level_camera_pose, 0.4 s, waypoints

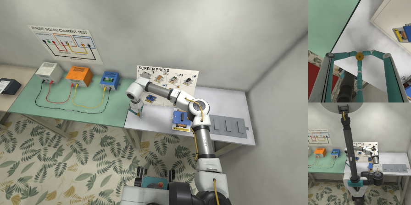R -115 967 456, 0 100 0, 100 0 -4, 21, tips 0 -16 198, 15 9 199, -15 9 198. Base. Camera 998, 0 87 50, 100 0 0
R471742364500600500600500496021t500500500i500500500m500500500 B500500500

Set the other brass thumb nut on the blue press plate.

R471737364500600499600500496006t500509497i486492495m514492494
